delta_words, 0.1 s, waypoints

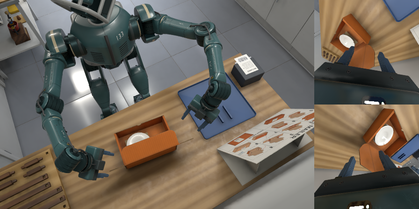R -218 924 218, 39 91 15, 23 -25 94, 70. L 118 921 389, -39 90 -20, 79 22 -57, 70. Base. Camera 1121, -3 89 46, 100 3 0

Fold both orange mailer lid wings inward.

R right 4 down 1 away 2 tipaway 0 L right 6 near 20 tipnear 1 cw 2 tipright 1 B500500500
